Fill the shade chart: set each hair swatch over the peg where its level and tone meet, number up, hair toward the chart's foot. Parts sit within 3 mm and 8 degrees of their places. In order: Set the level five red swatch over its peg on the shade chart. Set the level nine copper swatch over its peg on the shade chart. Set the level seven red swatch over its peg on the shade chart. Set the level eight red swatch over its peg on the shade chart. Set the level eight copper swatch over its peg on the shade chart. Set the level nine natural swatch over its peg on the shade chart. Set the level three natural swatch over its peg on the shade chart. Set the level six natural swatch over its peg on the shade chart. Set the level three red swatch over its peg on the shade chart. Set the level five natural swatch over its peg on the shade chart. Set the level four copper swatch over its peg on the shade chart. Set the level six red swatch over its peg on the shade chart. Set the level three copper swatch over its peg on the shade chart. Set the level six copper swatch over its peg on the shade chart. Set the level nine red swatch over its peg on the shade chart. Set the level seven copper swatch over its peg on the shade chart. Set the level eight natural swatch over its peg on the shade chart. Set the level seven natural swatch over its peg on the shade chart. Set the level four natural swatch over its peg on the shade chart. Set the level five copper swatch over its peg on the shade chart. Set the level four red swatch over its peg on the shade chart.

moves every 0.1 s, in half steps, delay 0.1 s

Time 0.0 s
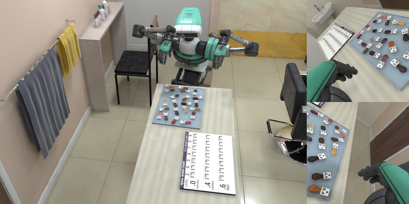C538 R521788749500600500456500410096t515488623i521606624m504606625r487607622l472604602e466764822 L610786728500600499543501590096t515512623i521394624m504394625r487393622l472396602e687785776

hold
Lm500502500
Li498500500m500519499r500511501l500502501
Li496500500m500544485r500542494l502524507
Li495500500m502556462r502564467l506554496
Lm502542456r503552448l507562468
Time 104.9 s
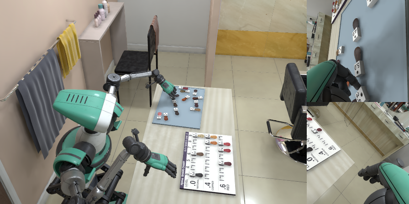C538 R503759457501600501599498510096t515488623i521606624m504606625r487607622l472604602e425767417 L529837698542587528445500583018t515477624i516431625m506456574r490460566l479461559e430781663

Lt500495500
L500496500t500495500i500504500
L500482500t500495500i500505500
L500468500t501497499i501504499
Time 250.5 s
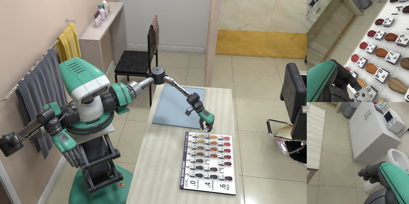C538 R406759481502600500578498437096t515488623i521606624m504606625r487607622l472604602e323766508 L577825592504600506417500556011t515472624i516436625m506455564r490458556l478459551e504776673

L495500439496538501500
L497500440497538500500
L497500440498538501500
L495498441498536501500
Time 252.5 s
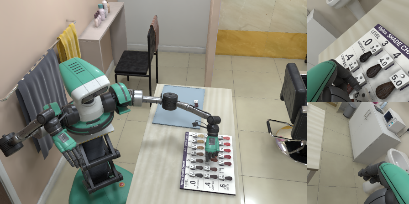C538 R406759481502600500578498437096t515488623i521606624m504606625r487607622l472604602e323766508 L572830540500600500516500599011t515472624i516436625m506455564r490458556l478459551e521792622

hold
hold
L501504502500496497500
L500510503499492496500
L500514503
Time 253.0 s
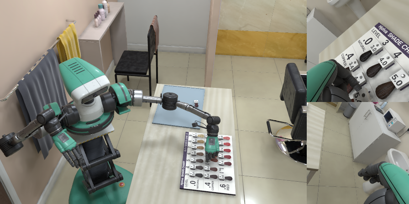C538 R406760481502600500578498437096t515488623i521606624m504606625r487607622l472604602e323766508 L573831540502600500514500599011t515472624i516436625m506455564r490458556l478459551e521792623

L500514503
L499516498
L499518498
L499512498
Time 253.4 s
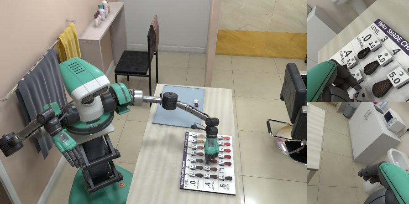C538 R406759481502600500578498437096t515488623i521606624m504606625r487607622l472604602e323766508 L572834540502600500512500599011t515472624i516436625m506455564r490458556l478459551e521793625

L500506500
L500504503
L501504504
L501504504
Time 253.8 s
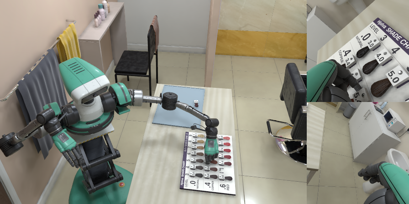C538 R406759481502600500578498437096t515488623i521606624m504606625r487607622l472604602e323766508 L572835541503600499512500599011t515472624i516436625m506455564r490458556l478459551e521794625

hold
hold
Lt501494499i501506499r500499500
L500502500t500501500i500501500r500500499
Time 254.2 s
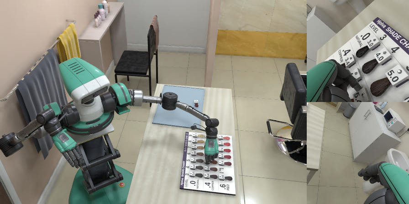C538 R406760481502600500578498437096t515488623i521606624m504606625r487607622l472604602e323767508 L572836541502600499512501599011t515472624i516436625m506455564r490458556l478459551e521794626

Li500499500r500501500
Lt500502500i500499500r500501500
Lt500502500i500498500
Lt500503500i500497500r500499500
Lt500508500i500490500m500501504r500501502l500501502
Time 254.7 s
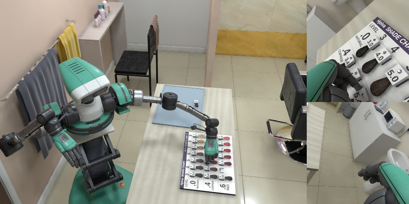C538 R406759481502600500578498437096t515488623i521606624m504606625r487607622l472604602e323766508 L573836541502600499512500599015t515474624i516434625m506455564r490459556l478459551e521794626

L500498500t500509500i500486500m500500506r500501506l501503503
L499482498i499485500m500500506r500501505l501502505
L498466501500498500500m500500506
L500462518500494500500i499500500m500501505r500500502l500500503
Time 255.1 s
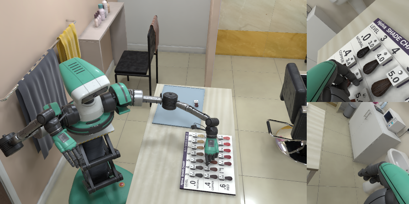C538 R406760481502600500578499437096t515488623i521606624m504606625r487607622l472604602e323767508 L572834541502600499512500599031t515483624i515420625m506456570r490460561l479461555e521793626

L501466541500486503500i500504500r500500502
L500468568500478506500r500500502l500500502
L500470587501472507500r500500502
L500480599501468507500i500501500r500500502l501500502
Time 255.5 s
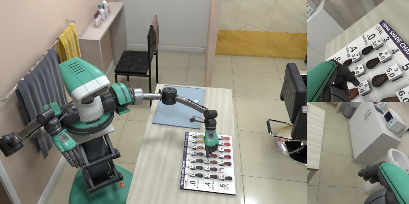C538 R406760481502600500578499437096t515488623i521606624m504606625r487607622l472604602e323766508 L573826552500600500500500600030t515484624i515422625m506457574r490460564l478461558e521791635

L497492605499466508500r500500502
L498498609498464510500
L498500609498464510500
L499500608498464510500e449468582
